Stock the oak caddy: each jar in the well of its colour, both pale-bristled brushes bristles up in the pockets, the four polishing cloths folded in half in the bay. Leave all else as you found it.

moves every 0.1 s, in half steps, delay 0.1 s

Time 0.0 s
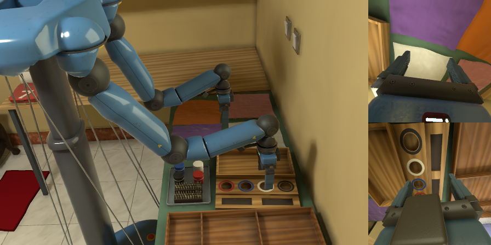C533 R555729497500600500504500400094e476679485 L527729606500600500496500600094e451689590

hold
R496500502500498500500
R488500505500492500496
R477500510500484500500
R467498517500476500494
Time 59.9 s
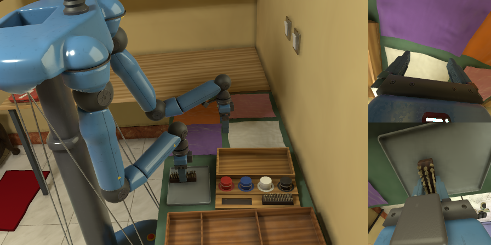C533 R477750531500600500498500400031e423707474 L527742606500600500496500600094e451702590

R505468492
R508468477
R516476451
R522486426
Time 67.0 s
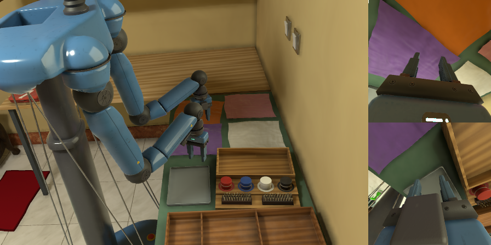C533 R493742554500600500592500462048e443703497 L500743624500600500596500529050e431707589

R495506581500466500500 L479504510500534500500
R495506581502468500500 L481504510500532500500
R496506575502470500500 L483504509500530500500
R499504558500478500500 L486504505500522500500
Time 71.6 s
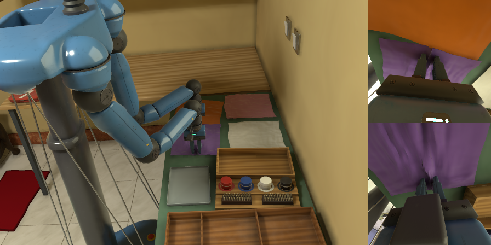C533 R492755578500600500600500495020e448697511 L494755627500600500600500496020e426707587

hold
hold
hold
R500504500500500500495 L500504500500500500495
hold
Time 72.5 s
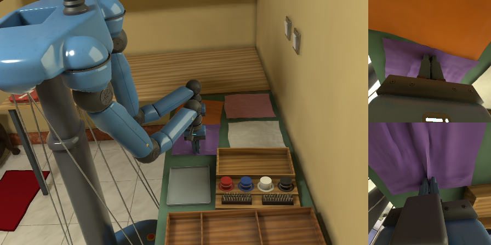C533 R492755578500600500600500495002e448697512 L494755627500600500600500496007e426707587

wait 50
R498498498 L500498500
R498492498 L500490500
R500478500 L502478500500500500495
R502466500 L502466500
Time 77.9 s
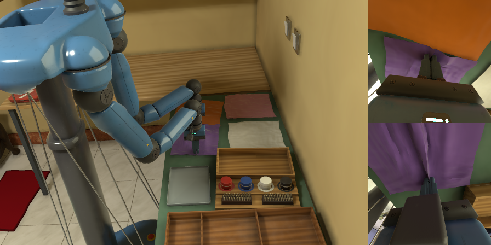C533 R492754578500600500600500495002e448697511 L494754627500600500600500496006e426707587

R502458500 L504458500
R506452500500500496500 L506452500500500498500
R512452501499500492500 L510452501499500492500
R516454501499500488500 L516454503499500488500
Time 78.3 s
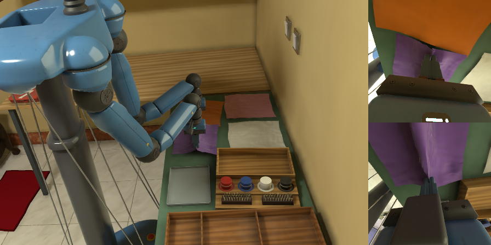C533 R493745578502600500600498495002e449697512 L495745627502600500600498496002e428707588

R520454500499500486500 L520454502499500486500
R522456500499500486500 L522456500499500486500
R522462502499500486500 L522464500499500486500
R520470500499500486500 L522470500499502486500
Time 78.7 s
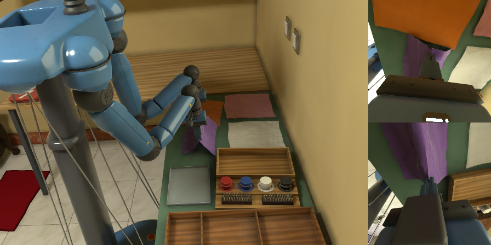C533 R498735579512599499599488495002e449696514 L500735627512599499599488496002e429707589

R516480501499500490500 L516478501501500490500
R510488501500500494500 L510486501501500494500
R504494500500500496500
hold
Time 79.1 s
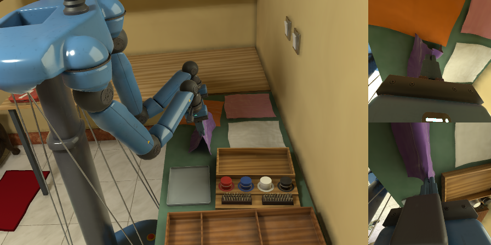C533 R501731579519598499598481495002e449696514 L503731627519598499598481495002e430707590

hold
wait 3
R500492500e500494500 L500492500e500494500
R500478500e500480500 L500478500e500480500
R500462500e500466500 L500462500e500466500
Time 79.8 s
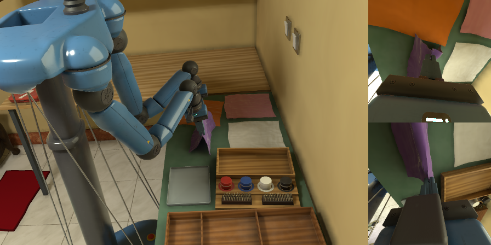C533 R501730579519598499598481495002e449694514 L503730627519598499598481495002e430705590

R500452500e500458500 L500452500e502458502
R500450500e502456500 L500450500e502458502
R500454500e500458500 L500454500e500458500
R500464500e500460498 L500464500e496460498
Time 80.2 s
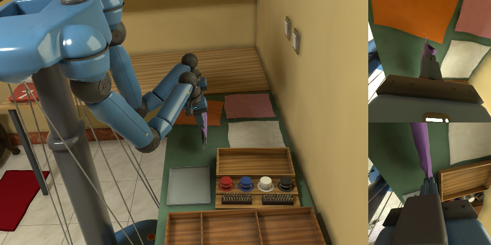C533 R501719579519598499598481495002e449685515 L503719627519598499598481495002e431696590

R500480500e498470496 L500482500e494470497
hold
hold
hold
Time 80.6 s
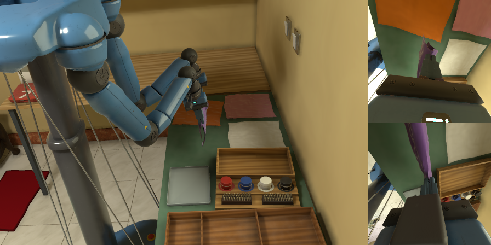C533 R501716579519598499598481495002e449681514 L503716627519598499598481495002e430692590

hold
hold
hold
hold
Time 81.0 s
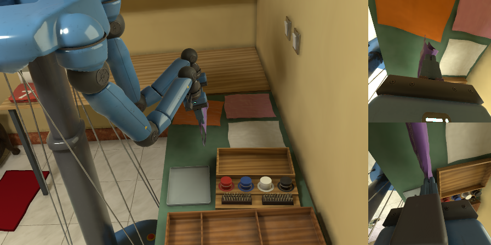C533 R501716579519598499598481495002e449681514 L503716627519598499598481495002e430692590

hold
hold
hold
hold
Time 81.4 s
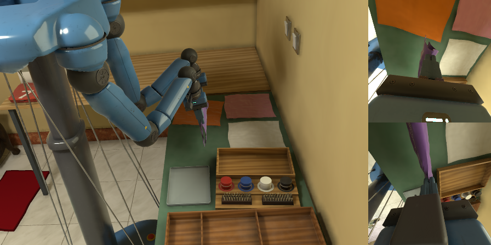C533 R501716579519598499598481495002e449681514 L503716627519598499598481495002e430692590

hold
hold
hold
B499502498
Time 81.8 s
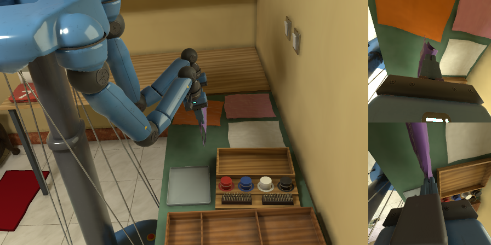C533 R501716579519598499598481495002e449681514 L503716627519598499598481495002e430692590

B498506493
R500500500 B496511486
B495516480
B493521475
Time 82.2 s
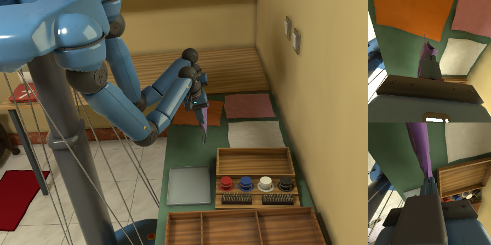C533 R501716579519598499598481493002e447681517 L505716627519598499598481492002e431692593

B492526469
B491530464
B490533459
B489536455
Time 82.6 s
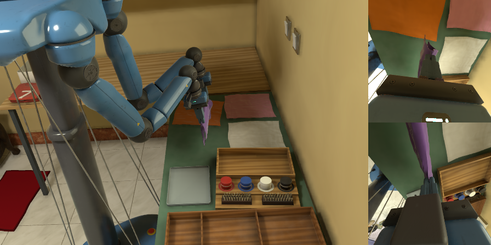C533 R501716581519598497597481483002e441681525 L510716628518598497597481483002e433692602

B489540452
B488543449
L500500502 B487544446
B487545444
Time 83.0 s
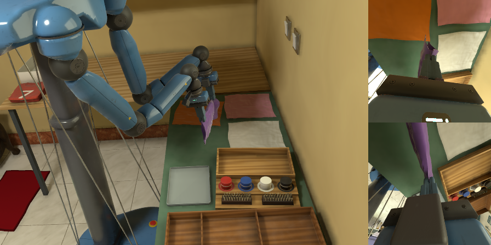C533 R503716583518598494593481468002e434681537 L518716629518598494593481468002e439692615

B487546444
B487547443
B487546443
B487546444
